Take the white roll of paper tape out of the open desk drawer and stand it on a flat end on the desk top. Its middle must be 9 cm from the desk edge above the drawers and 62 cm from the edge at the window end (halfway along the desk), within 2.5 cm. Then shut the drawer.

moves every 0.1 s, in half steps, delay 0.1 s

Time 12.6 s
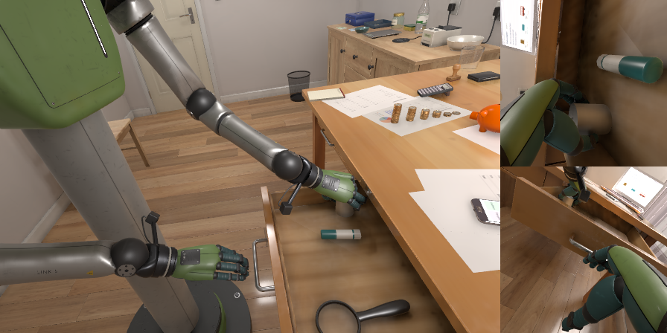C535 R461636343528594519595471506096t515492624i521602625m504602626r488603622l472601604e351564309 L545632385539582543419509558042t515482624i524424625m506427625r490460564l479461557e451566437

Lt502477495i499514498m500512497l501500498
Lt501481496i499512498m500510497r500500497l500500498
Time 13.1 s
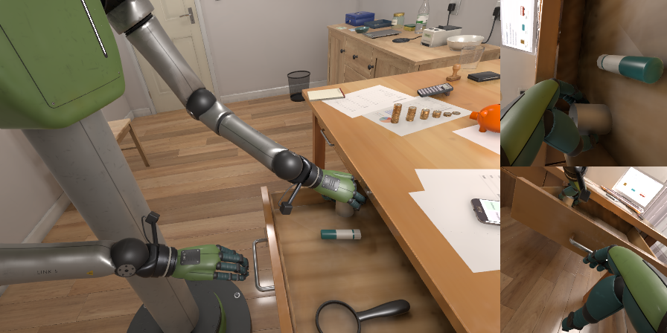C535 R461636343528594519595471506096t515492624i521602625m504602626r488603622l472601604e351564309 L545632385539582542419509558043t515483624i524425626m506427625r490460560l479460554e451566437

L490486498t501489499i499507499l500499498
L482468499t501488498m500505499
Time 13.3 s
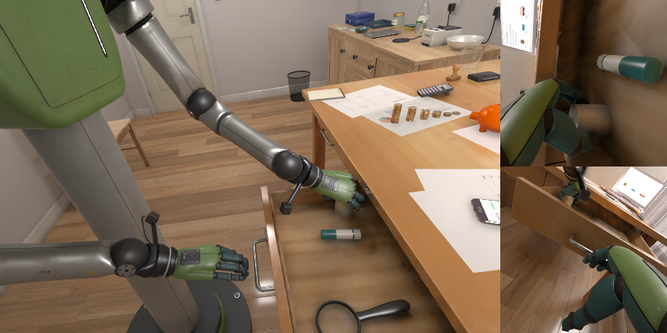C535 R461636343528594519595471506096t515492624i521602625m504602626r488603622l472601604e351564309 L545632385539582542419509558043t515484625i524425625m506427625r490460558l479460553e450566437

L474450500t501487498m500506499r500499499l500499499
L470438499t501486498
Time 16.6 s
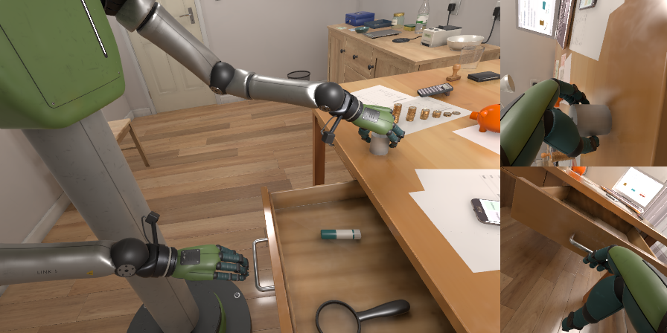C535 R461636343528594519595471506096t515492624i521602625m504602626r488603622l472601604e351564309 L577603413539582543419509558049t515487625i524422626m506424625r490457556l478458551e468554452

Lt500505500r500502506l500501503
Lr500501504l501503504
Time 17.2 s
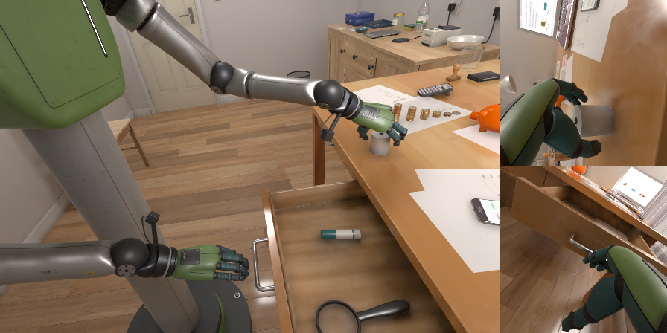C535 R461636343528594519595471506096t515492624i521602625m504602626r488603622l472601604e351564309 L576600413539582542419509558068t515495625i524412626m506412625r491460564l478461558e467553453

L465436490t500504500i500497500m500497500
L442438497t500506500i500495500m500494500
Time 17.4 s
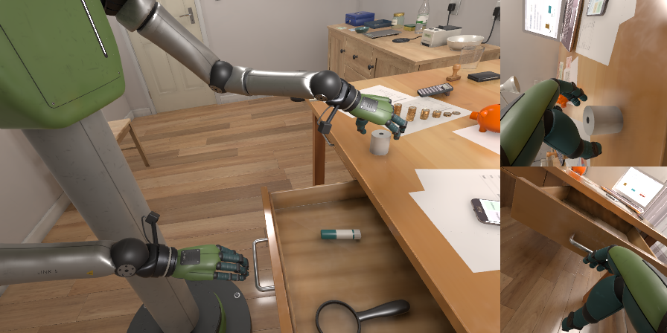C535 R461636343528594519595471506096t515492624i521602625m504602626r488603622l472601604e351564309 L573593412540581542419509558074t515498625i524408626m506409626r490460565l478461559e467553455

L424446504e466500549
L416454507t500504500i500495500m500495500r500500501
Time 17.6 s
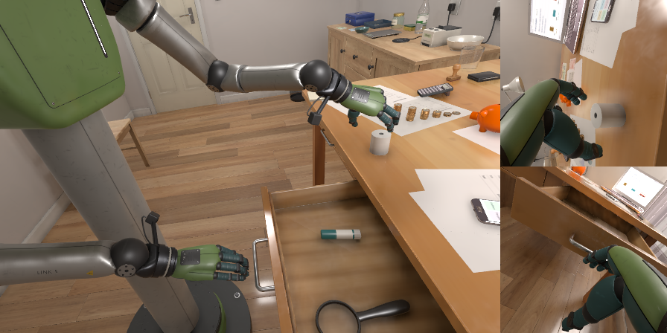C535 R461636343528594519595471506096t515492624i521602625m504602626r488603622l472601604e351564309 L566586411540582542419509558080t515501625i524406626m506406626r490460565l478461559e464553459

L418460509t500503500m500497500
L432468507
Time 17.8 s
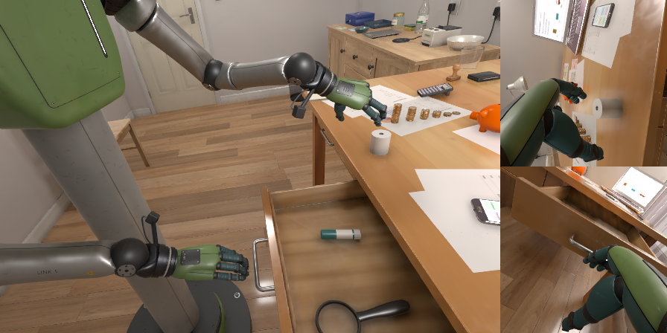C535 R461636343528594519595471506096t515492624i521602625m504602626r488603622l472601604e351564309 L557581412540582542419509558085t514503625i524403626m506403626r490460566l478461559e460553464

L452478506m500499500
L475488504
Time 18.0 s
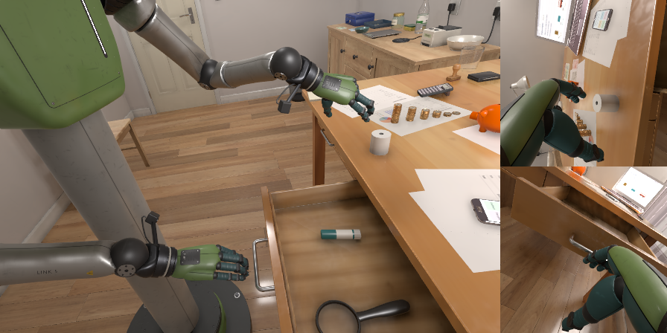C535 R461636343528594519595471506096t515492624i521602625m504602626r488603622l472601604e351564309 L550578413540582542419509558087t514505625i524402626m506402626r490460566l478461559e456554468

hold
hold
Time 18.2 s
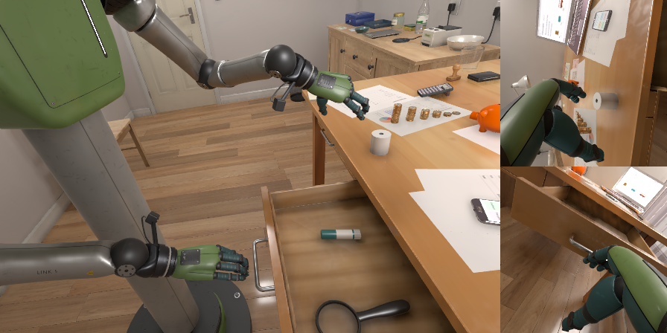C535 R461636343528594519595471506096t515492624i521602625m504602626r488603622l472601604e351564309 L548577413539582542419509558088t514505625i524402626m506402626r490460566l478461559e454553470

hold
hold
R514500500
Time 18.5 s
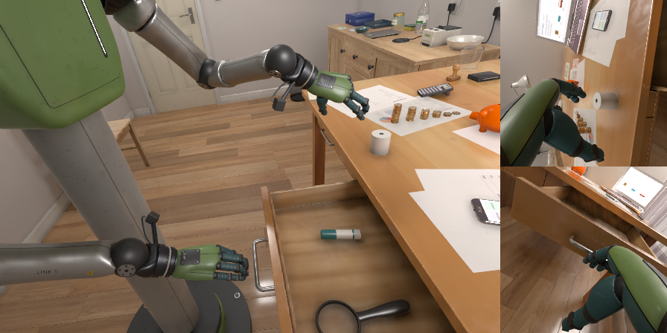C535 R461636343528594519595471506096t515492624i521602625m504602626r488603622l472601604e351564309 L548577413539582543419509558088t514505625i524402626m506402626r490460566l478461559e454553470

R526500502
R534500502
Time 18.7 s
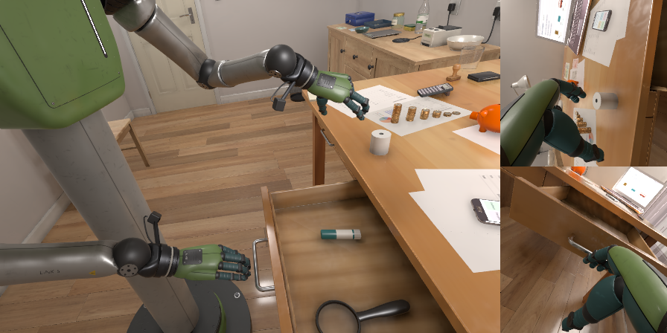C535 R463636343528594519595470506096t515492624i521602625m504602626r488603622l472601604e352565309 L548577413539582543419509558088t514505625i524402626m506402626r490460566l478461559e455553470

R540500502
R552500502500500498500
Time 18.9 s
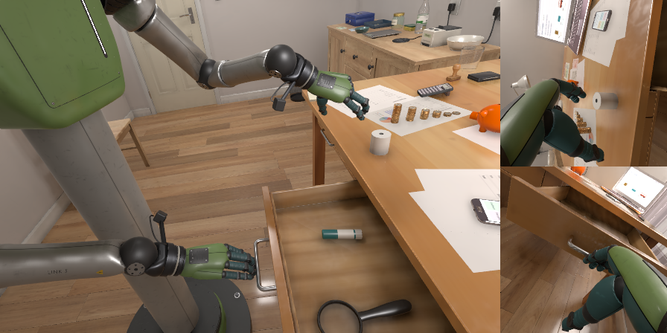C535 R467636343528594519595470506095t515492624i521602625m504600626r488603622l472601604e355566309 L548577413539582543419509558088t514505625i524402626m506402626r490460566l478461559e455553470

R562500504m500503499
R576500504
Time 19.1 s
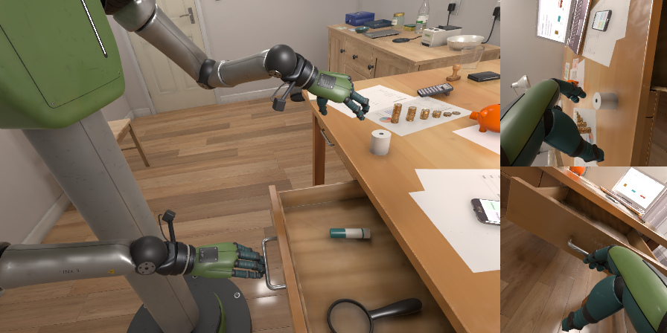C535 R473636343529594519595470506094t515492624i521602625m504600626r488603622l472601604e359568309 L548577413539582543419509558088t514505625i524402626m506402626r490460566l478461559e455553470

R590500505500500498500m500504499
R598500506m499505499
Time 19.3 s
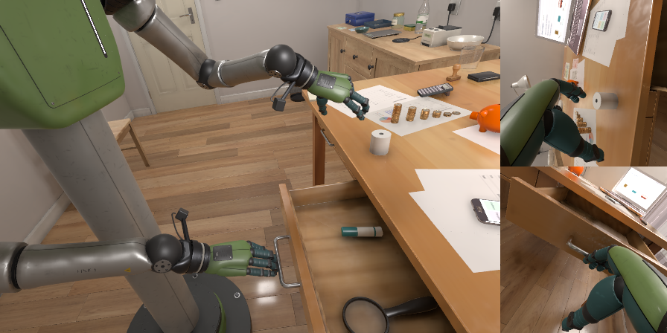C535 R481636344529594519595469506094t515492624i521602625m504599626r488603622l472601604e366570309 L548577413539582543419509558088t514505625i524402626m506402626r490460566l478461559e455553470

R598500506500500498500m499506499
R603500505
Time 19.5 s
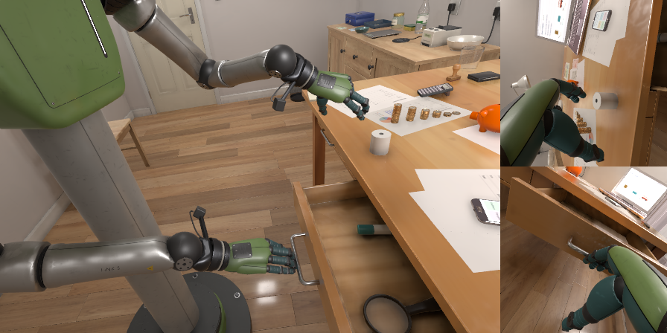C535 R492636345530593519595469506094t515492624i521602625m504600625r488603622l472601604e375572310 L548577413539582543419509558088t514505625i524402626m506402626r490460566l478461559e455553470

R603500505500498498500m500506499
R601500504499500496500
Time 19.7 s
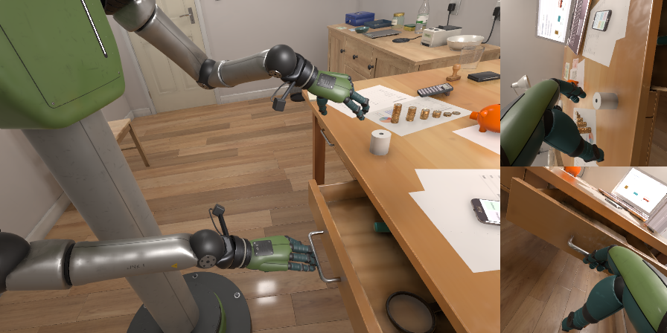C535 R503636345530593520595468506095t515492624i521602625m504601625r488603622l472601604e386573311 L548577413539582543419509558088t514505625i524402626m506402626r490460566l478461559e455553470

R600498506m500506499
R600498506500500498500
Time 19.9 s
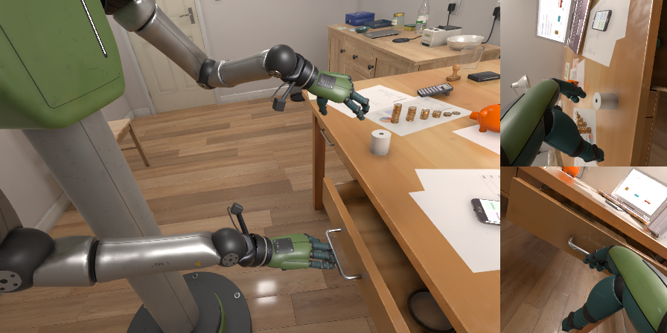C535 R513637346532593519594467506095t515492624i521602625m504601625r488603622l472601604e396572311 L548577413539582543419509558088t514505625i524402626m506402626r490460566l478461559e455554470

R598498506500500498500
R588500504500500498500m500506499
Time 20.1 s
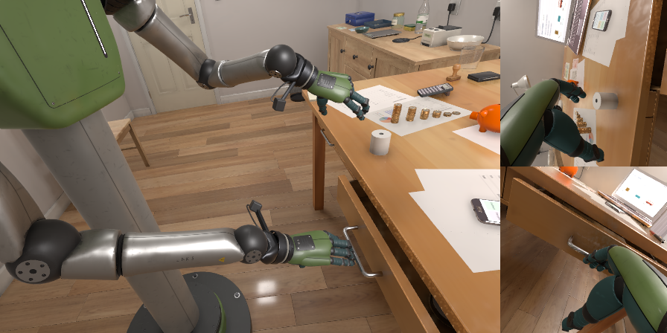C535 R524637346532593520594466506095t515492624i521602625m504602625r488603622l472601604e408571313 L548577413539582543419509558088t514505625i524402626m506402626r490460566l478461559e455553470

R576500504500500498500m499506500
R562500502
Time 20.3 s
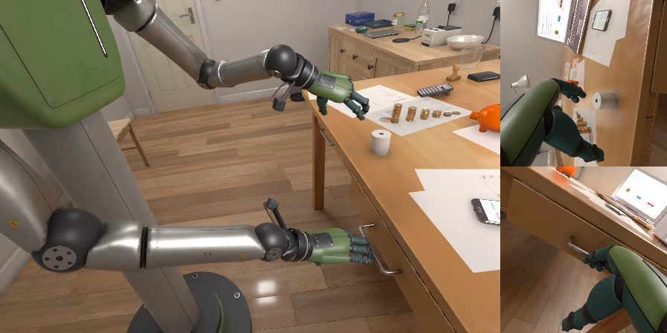C535 R533637347533592520594465506096t515492624i521602625m504603625r488603622l472601604e419567314 L548577413539582543419509558088t514505625i524402626m506402626r490460566l478461559e455553470

R550500502498500498500
R532500501
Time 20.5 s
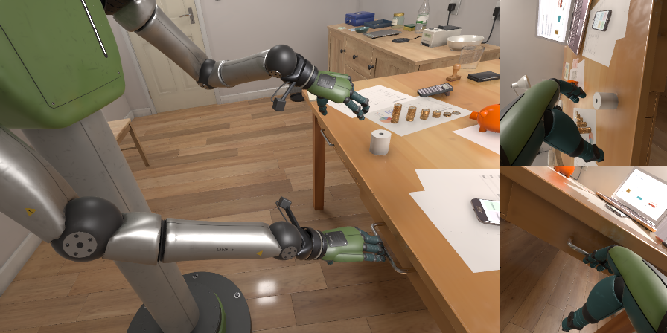C535 R540637347533592520593465506096t515492624i521602625m504604625r488603622l472601604e427564316 L548577413539582543419509558088t514505625i524402626m506402626r490460566l478461559e455554470

R518500501
R510500502m500503499
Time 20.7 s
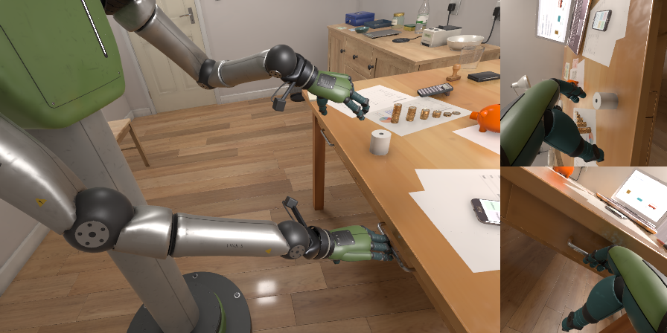C535 R543637347534592519593464506096t515492624i521602625m504604626r488603622l472601604e432561317 L548577413539582543419509558088t514505625i524402626m506402626r490460566l478461559e455553470

R508500501
R508500499m500503499
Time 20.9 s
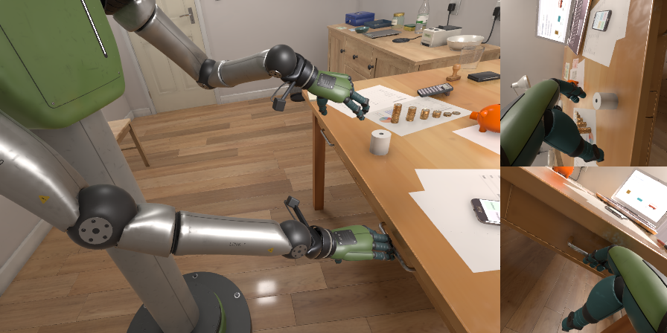C535 R544637348534592519593464506096t515492624i521602625m504603625r488603622l472601604e434560318 L548577413539582543419509558088t514505625i524402626m506402626r490460566l478461559e455553470

R506500501m500503499
R506500501
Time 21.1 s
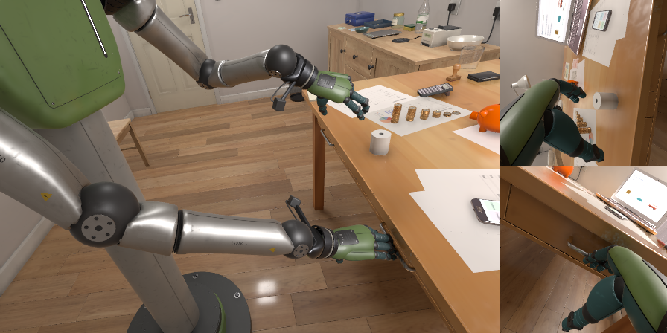C535 R544637348534592519593464506095t515492624i521602625m504602625r488603622l472601604e435559318 L548577413539582543419509558088t514505625i524402626m506402626r490460566l478461559e455553470

R506500501
R508502501
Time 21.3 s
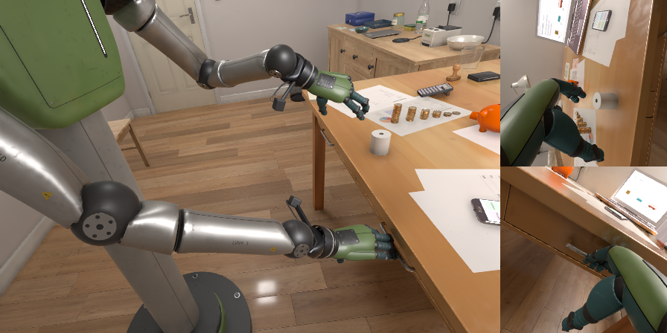C535 R545636348535592519593464506095t515492624i521602625m504600625r488602622l472601604e435559318 L548577413539582543419509558088t514505625i524402626m506402626r490460566l478461559e455553470

R510502502
R508502501m500508500
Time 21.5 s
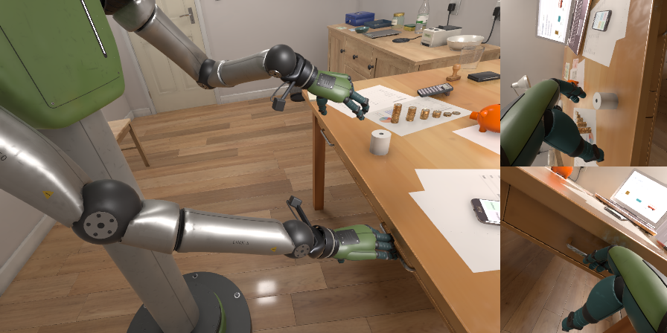C535 R545636348535592519593463506093t515492624i521601626m504599625r488601622l472601604e436559319 L548577413539582543419509558088t514505625i524402626m506402626r490460566l478461559e455553470

Rm499510500r499503499
Rr499504499
Ri499503499m499512499r499505498
